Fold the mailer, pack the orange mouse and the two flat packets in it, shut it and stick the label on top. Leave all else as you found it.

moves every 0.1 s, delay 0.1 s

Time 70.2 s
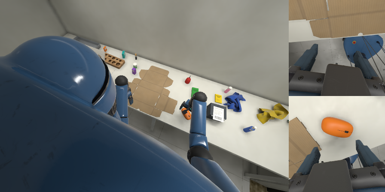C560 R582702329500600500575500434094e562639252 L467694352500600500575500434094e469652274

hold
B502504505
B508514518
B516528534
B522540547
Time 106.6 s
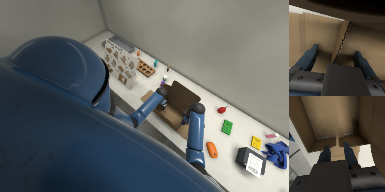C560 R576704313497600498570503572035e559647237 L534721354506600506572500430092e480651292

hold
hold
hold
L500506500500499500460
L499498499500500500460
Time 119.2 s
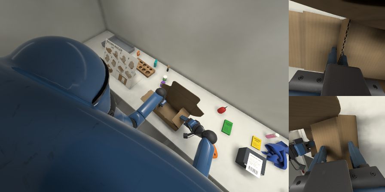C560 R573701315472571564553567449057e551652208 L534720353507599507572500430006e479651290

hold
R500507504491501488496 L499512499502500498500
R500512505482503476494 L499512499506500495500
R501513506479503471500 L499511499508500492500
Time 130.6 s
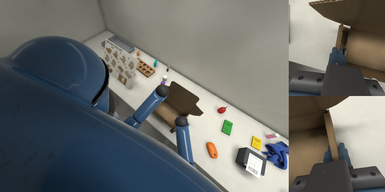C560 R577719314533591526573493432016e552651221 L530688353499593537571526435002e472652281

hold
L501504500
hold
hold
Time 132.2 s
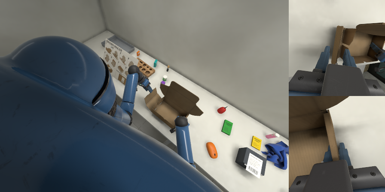C560 R577719314533591526573493432016e551651221 L509692372551585487564452440038e472649301

L479532520489500491506
L499532502490500491500
L520529483491500491510
L531509473495499495500
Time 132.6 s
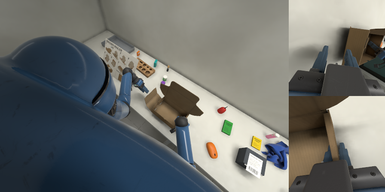C560 R577719314533591526573493432016e552651221 L508705373563573474555434449054e470646311

L533489470499498498500
L535486468501499499500
L535492468501499499500
L530498473
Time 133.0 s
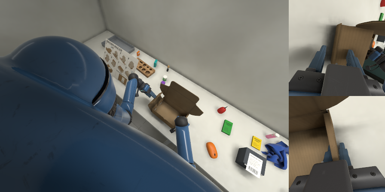C560 R577719314533591526573493432016e551651222 L523700360565572475555433450054e472650297

L525502478500500500503
L522503481500500500500
L520503482
L512502489
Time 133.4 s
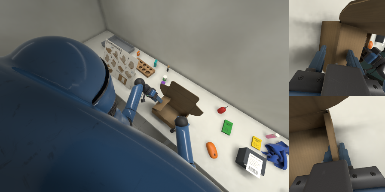C560 R577719314533591526573493432016e551651221 L533701350565572476555433450054e472651289

L504501497500500500503
hold
hold
hold
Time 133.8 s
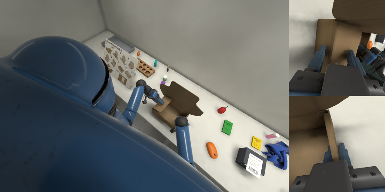C560 R577719314533591526573493432016e552651221 L534701350565572476555434450057e472651288

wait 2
L503507501511499509496
L505512501523497518494
L506514501527497521500
L506516502528497521496
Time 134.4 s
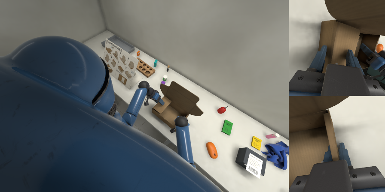C560 R577719314533591526573493432016e552651222 L535703350551586496567457439051e470652280

L504521504525498518500
L503526505520500514490
L500527508515500511494
L499526507510500508490
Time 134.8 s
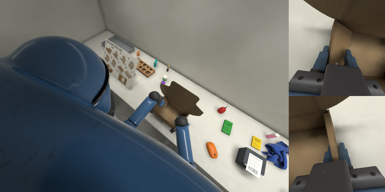C560 R577719314533591525572493431016e552651221 L535711352526592529574500433039e467652276

L497519508506500505490
L493509509504500504465
L494503508
L496500506501500501500
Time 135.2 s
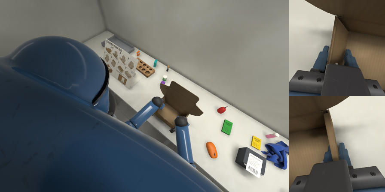C560 R576719314533591526573493432016e551651222 L533717354520591537573511433037e467652276

L498498504
hold
hold
hold
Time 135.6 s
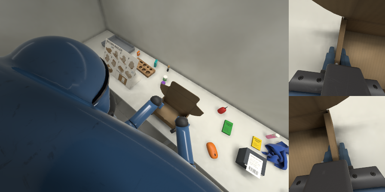C560 R577719314533591526573493432016e552651220 L533717354522591535573508432015e467652275

hold
hold
L501499500
hold
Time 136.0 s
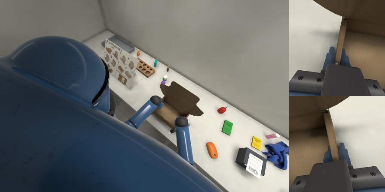C560 R577719314533591526573493432016e552651220 L533717354522591535573508432015e467652275

hold
hold
L501504501504500503508
L501508501505500502500
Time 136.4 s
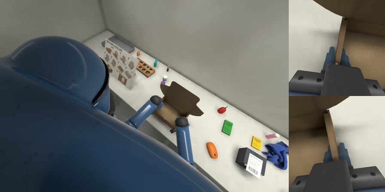C560 R577719314533591526573494432016e552651220 L533716354522591535573508432015e467652275

L500509500
L500512500506499502508
L500513499504499501508
L500514499503500501500
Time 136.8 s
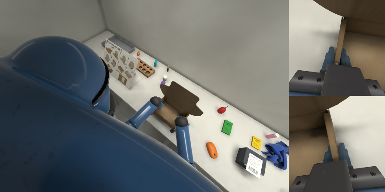C560 R577719314533591525572493431016e552651222 L533718356523589538573510433018e467652276

L500515498
L499516498
L499517498
L500517498502500500508
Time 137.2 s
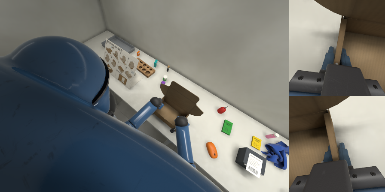C560 R577719314533591525572493431016e552651222 L533718356523589540573511433019e467652276

L500517498
L499517498502500500510
L499518499
L499517499
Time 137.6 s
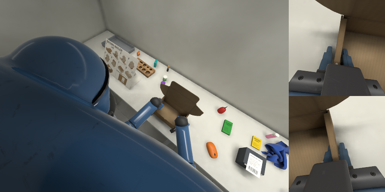C560 R577719314533591525572493431016e552651222 L533719356523589538573511432029e467652276

hold
hold
L499517500503498499497
hold
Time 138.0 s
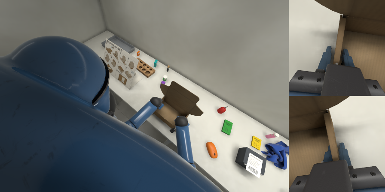C560 R577719315533591525572493431016e552651222 L533719356522590538572511432029e467652276

hold
hold
L499516500504498499497
hold
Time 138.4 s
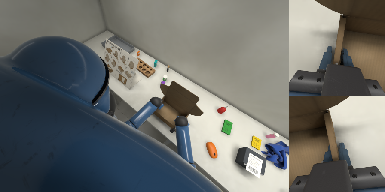C560 R577719315533591525572493431016e552651222 L533719356522590538572511432026e467652277

L500516500503498499497
hold
hold
R502504501500499492516 L500508500504498498511
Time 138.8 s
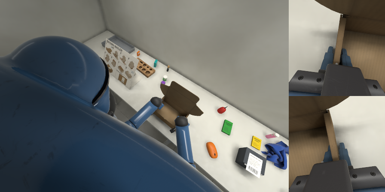C560 R577719315533591525572493431016e552651222 L533719356522590538572511432021e468652277

R501498503500498493518 L500498499503498498513
R499486503501498498500 L500486497498498497500
R496473501502499504519 L500473496494499496513
R494467496500500505500 L496466494495499498500
